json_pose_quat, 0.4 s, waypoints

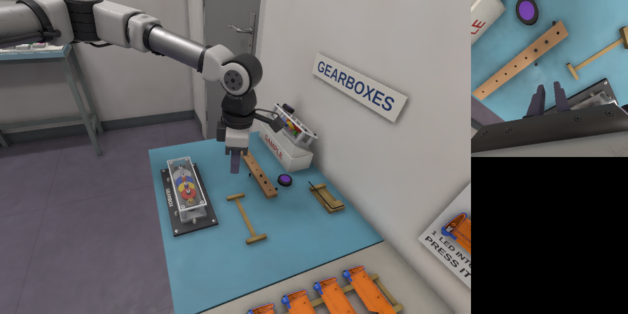R 645 -320 58, 0 0 -100, -89 -45 0, 19. Base. Camera 241 -512 444, 70 33 -63, 47 -88 5
{"arm": {"position": [0.645, -0.320, 0.058], "rotation": [0.000, 0.851, -0.526, -0.003], "gripper": 0.019}, "base": [0.000, 0.000, 0.000]}

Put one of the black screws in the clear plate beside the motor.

{"arm": {"position": [0.676, -0.344, 0.039], "rotation": [-0.001, 0.933, -0.359, -0.002]}}
